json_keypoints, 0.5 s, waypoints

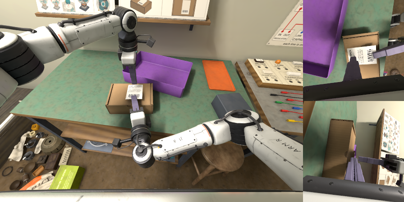R 490 79 96, 97 22 -13, 14 1 99, 0. L 580 83 122, 0 0 -100, -100 -2 0, 0. Base. Head 0 52. Camera 146 0 516, 62 0 -78, 0 -100 0
{"right": {"points": [374.2, 52.1, 112.1, 488.8, 78.4, 85.9, 491.6, 78.6, 106.2]}, "left": {"points": [580.0, 83.3, 242.3, 569.7, 83.2, 122.4, 589.7, 83.6, 122.3]}, "base": [0.0, 0.0, 0.000], "head": [-0.001, 0.902]}

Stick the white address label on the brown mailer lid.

{"right": {"points": [373.5, 51.2, 109.3, 487.6, 78.2, 81.0, 491.0, 78.4, 105.3]}, "left": {"points": [580.0, 83.7, 204.1, 569.7, 83.7, 84.1, 589.7, 83.9, 84.1]}, "base": [0.2, 0.1, 0.000]}
